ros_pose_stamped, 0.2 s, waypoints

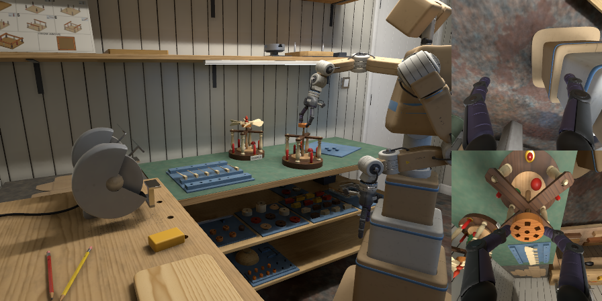R 526 -140 1004, 21 23 -95, -75 66 0, 51, tips 0 -33 146, 0 34 146. L 130 291 704, 0 0 -100, 0 -100 0, 126, tips 0 75 146, 0 -74 147. Base. Camera -5 1439 1263, 53 -81 -24, -84 -55 -1
right_pose: {position: {x: 0.5261, y: -0.1396, z: 1.0037}, orientation: {x: -0.405, y: 0.901, z: 0.062, w: 0.144}}
right_gripper: {position: 0.0510}
right_thumb: {thumb_x: 0.0000, thumb_y: -0.0334, thumb_z: 0.1457}
right_index: {index_x: 0.0000, index_y: 0.0342, index_z: 0.1462}
left_pose: {position: {x: 0.1301, y: 0.2907, z: 0.7044}, orientation: {x: -1.000, y: 0.000, z: 0.001, w: 0.001}}
left_gripper: {position: 0.1261}
left_thumb: {thumb_x: 0.0000, thumb_y: 0.0746, thumb_z: 0.1460}
left_index: {index_x: 0.0000, index_y: -0.0741, index_z: 0.1465}
base: {forward: 0.0000, left: 0.0000, turn_left: 0.000}

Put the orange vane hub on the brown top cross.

right_pose: {position: {x: 0.5259, y: -0.1393, z: 0.9993}, orientation: {x: -0.405, y: 0.901, z: 0.062, w: 0.144}}
right_gripper: {position: 0.0363}
right_thumb: {thumb_x: 0.0000, thumb_y: -0.0080, thumb_z: 0.1380}
right_index: {index_x: 0.0000, index_y: -0.0028, index_z: 0.1333}
left_pose: {position: {x: 0.1301, y: 0.2906, z: 0.7044}, orientation: {x: -1.000, y: 0.000, z: 0.001, w: 0.001}}
